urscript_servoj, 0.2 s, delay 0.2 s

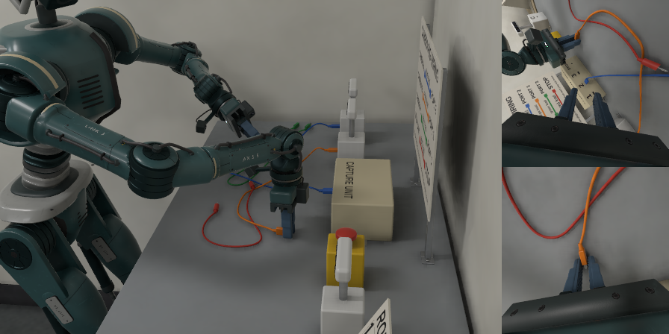R joints 70 16 -81 65 70 -85 56, 553 -88 863, 2 -1 -100, 12 99 -1, 13. L joints 46 59 -68 130 21 -43 105, 466 113 980, 72 -50 -49, 1 71 -71, 30. Torso joints 428. Base. Camera 704 -1265 1587, -17 89 -43, 98 17 -5
servoj([1.2284, 0.2821, -1.4164, 1.1404, 1.2246, -1.4821, 0.9718]) # right
rq_move(226) # right
servoj([0.7995, 1.0293, -1.1804, 2.2734, 0.3604, -0.7516, 1.8291]) # left
rq_move(186) # left
set_torso([0.428])
set_base([0.000, 0.000, 0.0000])

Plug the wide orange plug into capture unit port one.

servoj([1.2338, 0.2847, -1.4134, 1.1479, 1.2277, -1.4894, 0.9747]) # right
rq_move(255) # right
servoj([0.7976, 1.0249, -1.1805, 2.2727, 0.3563, -0.7544, 1.8302]) # left
